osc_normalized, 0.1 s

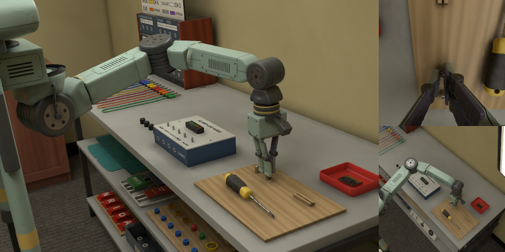R 686 -292 43, 0 0 -100, -100 6 0, 6. Base. Camera -8 -1182 576, 44 83 -34, 86 -50 -8

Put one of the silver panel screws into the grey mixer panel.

[0.000, 0.000, 0.028, 0.000, 0.000, 0.000, 1.00, 0.000, 0.000, 0.000]
